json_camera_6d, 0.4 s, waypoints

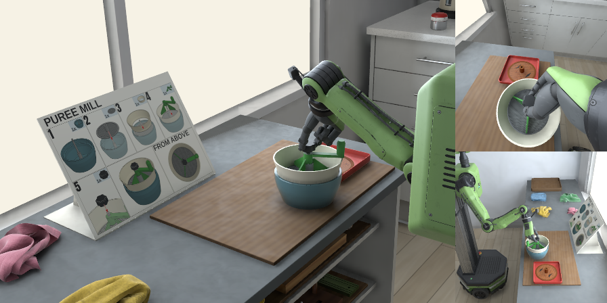R 191 -15 1560, -40 75 52, 75 -6 66, 14, tips 15 26 124, 16 66 125, 7 44 63, -10 42 56. Base. Camera 764, -5 -92 -40
{"arm": {"position": [0.191, -0.015, 1.560], "rotation": [-0.525, -0.655, 0.543, 0.750, -0.056, 0.659], "gripper": 0.014, "thumb": [0.015, 0.026, 0.124], "index": [0.016, 0.066, 0.125], "middle": [0.007, 0.044, 0.063], "ring": [-0.010, 0.042, 0.056]}, "base": [0.000, 0.000, 0.000]}

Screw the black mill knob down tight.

{"arm": {"position": [0.190, -0.017, 1.559], "rotation": [-0.514, -0.678, 0.525, 0.749, -0.056, 0.660], "gripper": 0.018, "thumb": [0.014, 0.023, 0.124], "index": [0.015, 0.069, 0.126], "middle": [0.007, 0.044, 0.063], "ring": [-0.010, 0.042, 0.057]}, "base": [0.000, 0.000, 0.000]}
